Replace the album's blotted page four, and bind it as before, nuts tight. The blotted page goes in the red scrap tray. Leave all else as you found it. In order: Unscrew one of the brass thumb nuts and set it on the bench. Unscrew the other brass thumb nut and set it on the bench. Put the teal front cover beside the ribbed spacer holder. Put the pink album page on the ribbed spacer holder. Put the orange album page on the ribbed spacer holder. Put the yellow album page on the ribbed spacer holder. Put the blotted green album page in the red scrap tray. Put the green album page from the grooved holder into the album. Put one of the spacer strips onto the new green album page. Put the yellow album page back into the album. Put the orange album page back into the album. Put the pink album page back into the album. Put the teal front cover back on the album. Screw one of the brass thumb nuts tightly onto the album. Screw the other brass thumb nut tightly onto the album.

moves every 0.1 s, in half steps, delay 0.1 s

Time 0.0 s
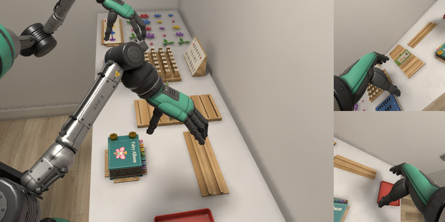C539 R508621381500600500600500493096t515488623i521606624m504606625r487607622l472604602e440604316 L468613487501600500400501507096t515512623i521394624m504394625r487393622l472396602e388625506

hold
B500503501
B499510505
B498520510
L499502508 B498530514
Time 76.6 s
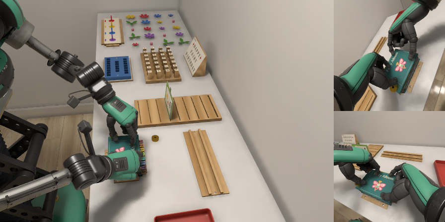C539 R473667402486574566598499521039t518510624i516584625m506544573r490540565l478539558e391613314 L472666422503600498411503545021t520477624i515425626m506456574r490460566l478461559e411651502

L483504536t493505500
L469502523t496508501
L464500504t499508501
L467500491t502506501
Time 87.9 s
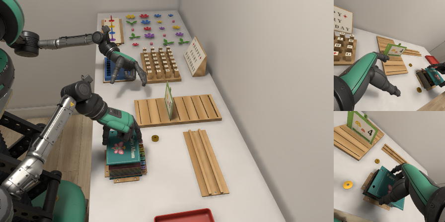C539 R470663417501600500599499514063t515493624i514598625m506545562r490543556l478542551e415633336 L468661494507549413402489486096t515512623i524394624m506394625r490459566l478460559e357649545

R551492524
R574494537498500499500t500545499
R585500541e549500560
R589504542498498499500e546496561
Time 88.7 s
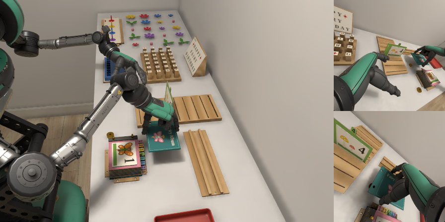C539 R502665432501600498599500516063t514493624i514598625m506545562r490543556l478542551e431634357 L468661494507549413402489485096t515512623i524394624m506394625r490459566l478460559e357649545

R592512541498500499500
R590512540497498497500
R585516541
R563532531499500497500
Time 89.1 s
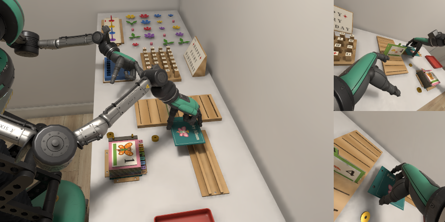C539 R524668442500600496599500516063t514493624i514598625m506545562r490543556l478542551e439628379 L468661494507549413402488485096t515512623i524394624m506394625r490459566l478460559e357649545

R538546518
R517544506
R504530499
R501514498
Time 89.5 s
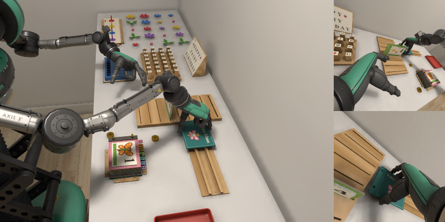C539 R529676444501600495599500516063t514493624i514598625m506545562r490543556l478542551e439628387 L468661494507549413402488486096t515512623i524394624m506394625r490459566l478460559e357649545

Rt500533502i503465500
Rt500511502i501488502
Rt500499500i500501500
Ri499502500
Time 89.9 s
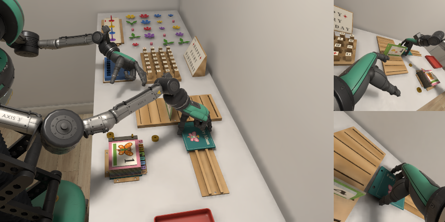C539 R529677445501600496599500516066t514491624i515598625m506545562r490543556l478542551e439628387 L468661494507549413402489486096t515512623i524394624m506394625r490459566l478460559e357649545

Rt500499500i499502500
Rt500499500i499501500
Rt500497499i500505499m500499502r500499501l500499501
Rt501498499i501506498m500499506r500499502
Ri502504499m500500507r500498506l500499504
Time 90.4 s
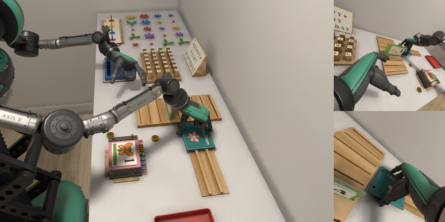C539 R529677444501600496599499516070t514489623i514604624m506544563r490542556l478541551e439628387 L468661494507549413402489486096t515512623i524394624m506394625r490459566l478460559e357649545

Ri501501500m500500506r500499504l500499504
Rm500500506l501499506
Rr500498503
Rm500500503r500498504l501499504
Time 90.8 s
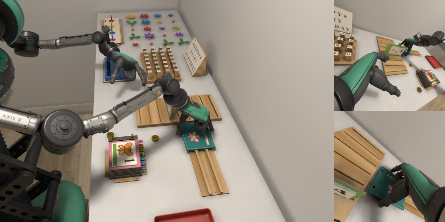C539 R529677444501600496599500516072t515488623i515606623m506544572r490541561l478540556e439628387 L468661494507549413402489486096t515512623i524394624m506394625r490459566l478460559e357649545

Rl500500502
Rm500500501r500500502
Rr500501501
Rr500501501
Rr500501501
hold
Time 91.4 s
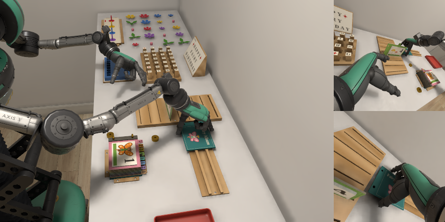C539 R529677444501600496599499516072t515488623i515606624m506544574r490540566l478539559e439628387 L468661494507549413402489486096t515512623i524394624m506394625r490459566l478460559e357649545

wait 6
R500472500
R497444497e510480484
R486426491e509478469
R469426485
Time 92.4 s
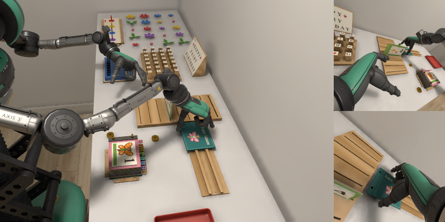C539 R528669444501600496599499516072t515488623i515606624m506544574r490540566l478539559e441625383 L468661494507549413402488486096t515512623i524394624m506394625r490459566l478460559e357649545

R444452472502500501500
R423482460
R411500452501500503500
R409502453501502503500
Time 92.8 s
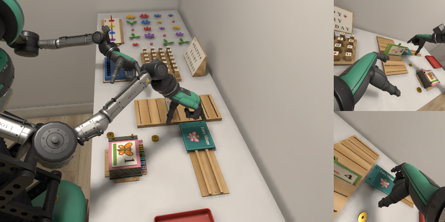C539 R515661437502600496599499516072t515488623i515606624m506544574r490540566l478539559e436630367 L468661494507549413402488486096t515512623i524394624m506394625r490459566l478460559e357649545

R409502453503502503500e463518419
R410502453
R410504453501500503500
R410502453501502503500
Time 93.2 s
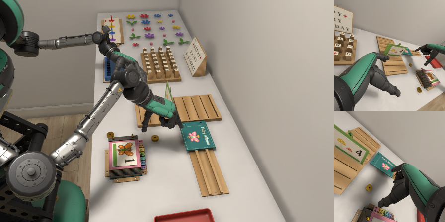C539 R498661429502600498599499515072t515488623i515606624m506544574r490540566l478539559e430633354 L468661494507549413402488486096t515512623i524394624m506394625r490459566l478460559e357649545

R409502453
R412502454501500503500
R423504460501500503500
R440506470e464484453
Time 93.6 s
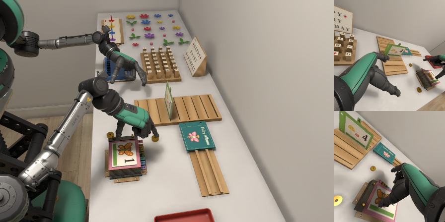C539 R477661418501600499599499514072t515488623i515606624m506544574r490540566l478539559e417633337 L468661494507549413402489486096t515512623i524394624m506394625r490459566l478460559e357649545

R466504484501500503500e480488474
Re493496491
hold
R502500501
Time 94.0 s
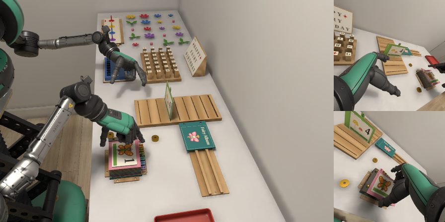C539 R471662415500600500599500514072t515488623i515606624m506544574r490540566l478539559e414632333 L468661494507549413402489486096t515512623i524394624m506394625r490459566l478460559e357649545

hold
hold
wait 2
R496522505
R495544509501500498500
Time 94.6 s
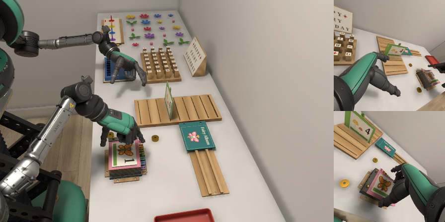C539 R471663415500600500599500514072t515488623i515606624m506544574r490540566l478539559e414632334 L468661494507549413402489486096t515512623i524394624m506394625r490459566l478460559e357649545

R495544507
R499528504
R498514499
R500504500
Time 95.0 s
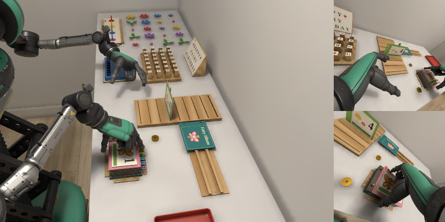C539 R470670416501600500599499514072t515488623i515606624m506544574r490540566l478539559e412634334 L468661494507549413402488486096t515512623i524394624m506394625r490459566l478460559e357649545

hold
Rt500509502i500497501
Rt500511502i500492502
Ri500489501
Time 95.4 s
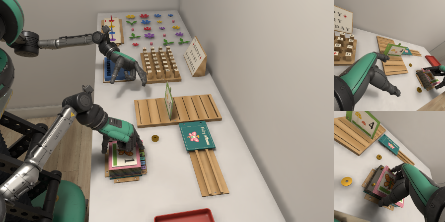C539 R470671416501600500599499514064t515494624i515603625m506544574r490540566l478539559e412635334 L468661494507549413402489486096t515512623i524394624m506394625r490459566l478460559e357649545

Rt500506500i500493501
Rt500509501i500492502
Rt501526502i501477504m500500497r500500497l501500498
Rt502540499i502460501
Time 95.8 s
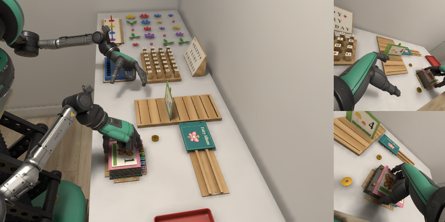C539 R470671416501600500599499514060t515497624i515600625m506544574r490540565l479540559e412635334 L468661494507549413402489486096t515512623i524394624m506394625r490459566l478460559e357649545

Rt502544497i502456499m500500497r500500497l501500497
Ri503456498m500500497r500500497
Rm500500497r500500497l500500498
Rt502544496m500500497r500500497l500500498
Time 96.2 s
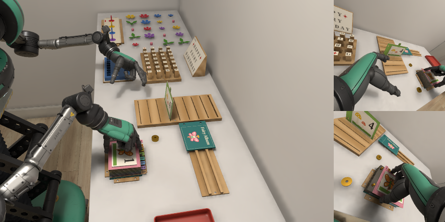C539 R470671416501600500599499514059t515497625i516598626m506544569r490540561l479540556e412635334 L468661494507549413402489486096t515512623i524394624m506394625r490459566l478460559e357649545

R498494499m500500497r500500497l500500498
R498488499
R500490500m500500497r500501497l500501498
hold
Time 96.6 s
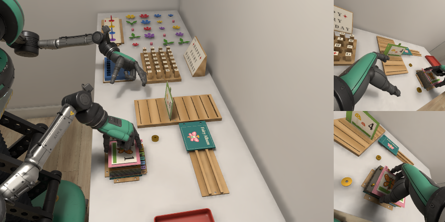C539 R470669416501600500599499514058t515498625i516598626m506544566r490540559l479540554e412634334 L468661494507549413402488486096t515512623i524394624m506394625r490459566l478460559e357649545

Rm500500497l500501498
hold
R500498500t503544496m500501498r499501499l500501499
R500490500
R500484500
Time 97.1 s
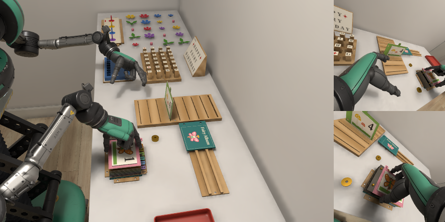C539 R470669416501600500599499514059t515498625i516598626m506545563r490541556l478541551e413634334 L468661494507549413402489486096t515512623i524394624m506394625r490459566l478460559e357649545

R500488500i501457498r500502499
hold
hold
hold
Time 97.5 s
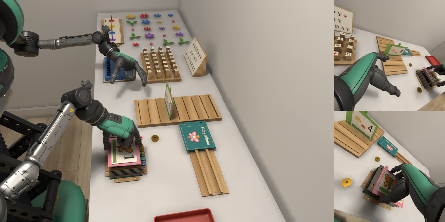C539 R470667416501600500599499514059t516498625i515598626m506545563r490543556l478542551e413634334 L468661494507549413402489486096t515512623i524394624m506394625r490459566l478460559e357649545

hold
R500494500
R500488500
R500484500
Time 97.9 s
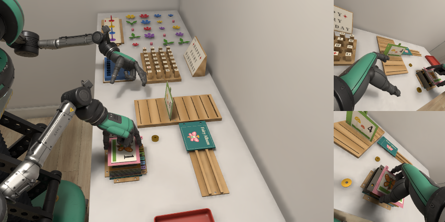C539 R470666416501600500599499514059t516498625i514598626m506545563r490543556l478542551e413634334 L468661494507549413402489486096t515512623i524394624m506394625r490459566l478460559e357649545

R500486500
R500490500
hold
hold
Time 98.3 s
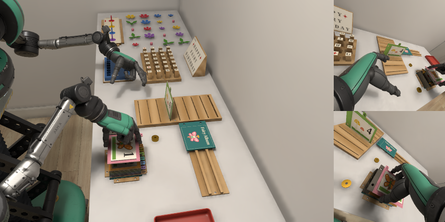C539 R470664416501600500599499514059t516498625i514598626m506545563r490543556l478542551e414633334 L468661494507549413402489486096t515512623i524394624m506394625r490459566l478460559e357649545

hold
R527496490
R557494482
R581496474
R595498472t501544496e524488511
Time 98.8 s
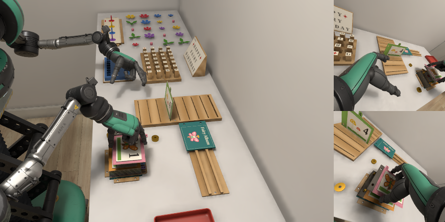C539 R476663414501600500599499514059t516498625i514598626m506545563r490543556l478542551e415632335 L468661494507549413402489486096t515512623i524394624m506394625r490459566l478460559e357649545

R599504472498498499500e526488516
R600508470
R600510470
R598514469
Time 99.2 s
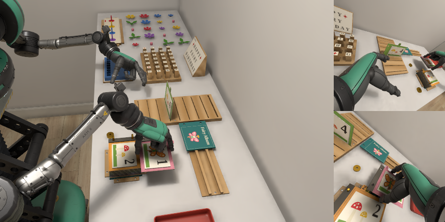C539 R500664407500600499599500515059t516498625i514598626m506545563r490543556l478542551e422630340 L468661494507549413402489485096t515512623i524394624m506394625r490459566l478460559e357649545

R598514469499500497500
R598514469
R600514470
R595516472499500497500
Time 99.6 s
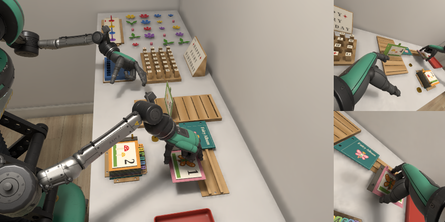C539 R521667400500600499599500515059t516498625i514598626m506545563r490543556l478542551e429629349 L468661494507549413402489485096t515512623i524394624m506394625r490459566l478460559e357649545

R571532479
R545546486t500544496
R522544493
R507530498
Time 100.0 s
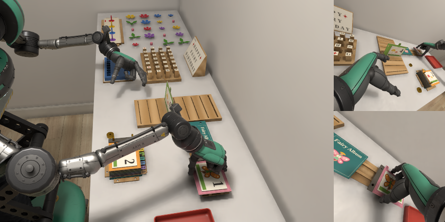C539 R535675396500600499599500515059t515498625i514598626m506545563r490543556l478542551e434629358 L468661494507549413402488485096t515512623i524394624m506394625r490459566l478460559e357649545

R500516500
Rt501533499i502467501
Rt501511501i501489502
Rt500499500i500501500
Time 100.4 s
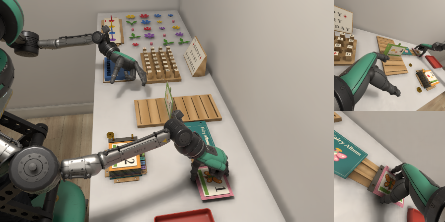C539 R536677396502600499599499515060t514497624i515598625m506545563r490543556l478542551e434630358 L468661494507549413402489486096t515512623i524394624m506394625r490459566l478460559e357649545

Rt500499500i500501500
Rt500499501i500501500
Rt500499501i500501500
Rt501495499i500504499m500499502r500499501l500499501
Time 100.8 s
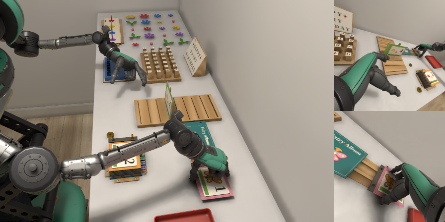C539 R536678396501600499599499515065t514494625i514602625m506545563r490543556l478542551e434630358 L468661494507549413402489486096t515512623i524394624m506394625r490459566l478460559e357649545

Rt501494498i500504499m500499506r500499502l500500503
Rt501494498i501503499m500498507r500498506l501498505
Rt501497499m500499507r500499504l500499503
Rm500500506r500497504l501497504
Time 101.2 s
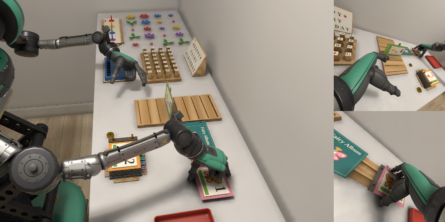C539 R535678396501600498599499515072t515488623i515606624m506543570r490541560l478540555e434630358 L468661494507549413402489486096t515512623i524394624m506394625r490459566l478460559e357649545

Rr500499505l501499503
hold
Rm500500501
Rr500500502l500500501
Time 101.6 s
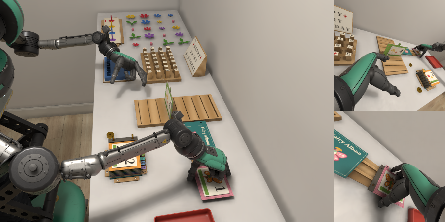C539 R536678396501600499599499515072t515488623i515606623m506543574r490540566l479539559e434630358 L468661494507549413402489486096t515512623i524394624m506394625r490459566l478460559e357649545

Rr500500501l500500501
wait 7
R500470500
R497442501e505476485
R486422504
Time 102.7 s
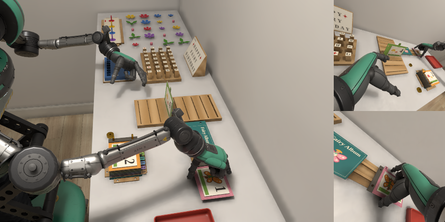C539 R535672396502600499599499515072t515488623i515606623m506543574r490540566l479539559e434627357 L468661494507549413402488486096t515512623i524394624m506394625r490459566l478460559e357649545

R467422509
R436448518
R413482524
R401500528501500503500
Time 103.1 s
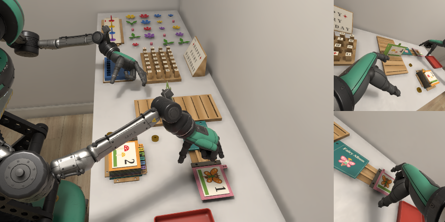C539 R523661400502600498599498515072t515488623i515606623m506543574r490540566l479539559e430627348 L468661494507549413402488486096t515512623i524394624m506394625r490459566l478460559e357649545

R399502528
R399502528
R399502528501500503500e468504465
R398500530e471502468
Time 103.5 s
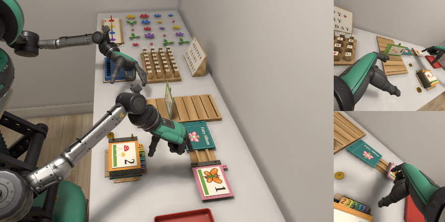C539 R501661406502600499599498515072t515488623i515606623m506543574r490540566l479539559e422629339 L468661494507549413402488486096t515512623i524394624m506394625r490459566l478460559e357649545

R398502530e473504475
R398502530501502503500e475504481
R401502528
R415504525
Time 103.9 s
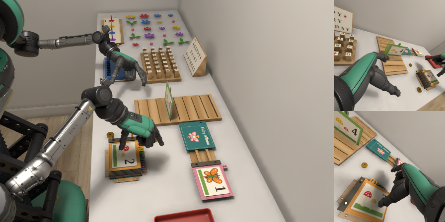C539 R480661412501600500599499514072t515488623i515606623m506543574r490540566l479539559e416630334 L468661494507549413402489486096t515512623i524394624m506394625r490459566l478460559e357649545

R432506518501500504500
R462504512
R488502504
hold
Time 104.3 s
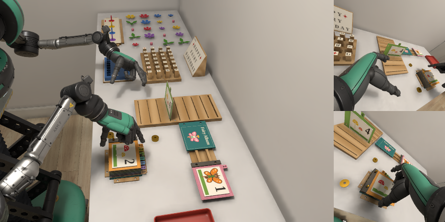C539 R471662415500600500599500514072t515488623i515606623m506543574r490540566l479539559e414631333 L468661494507549413402489486096t515512623i524394624m506394625r490459566l478460559e357649545

R500500500
hold
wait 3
R496514518501500498500
R494528536501498498500
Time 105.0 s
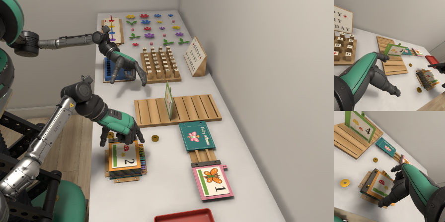C539 R470663416500600500599500514072t515488623i515606623m506543574r490540566l479539559e415632334 L468661494507549413402489486096t515512623i524394624m506394625r490459566l478460559e357649545

R492534542
R491534537499498497500
R494530523
R497522508
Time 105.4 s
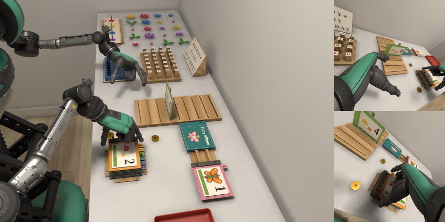C539 R469670423501600500599499515072t515488623i515606623m506543574r490540566l479539559e416637339 L468661494507549413402488486096t515512623i524394624m506394625r490459566l478460559e357649545

R500510500
hold
R500500500
Rt500510502i500489502
hold
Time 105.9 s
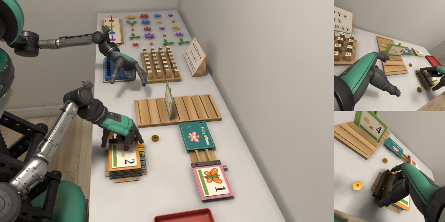C539 R469672424501600500599499515072t515488623i515606624m506543574r490540566l479539559e416638340 L468661494507549413402489486096t515512623i524394624m506394625r490459566l478460559e357649545

Rt500509501i500491501
Rt500503500i500499500
Rt500515502i500483503m500500499r500500499l500500499
Rt501531501i501466501m500500497r500500497l500500497
Rt502543498i503453497l501500497
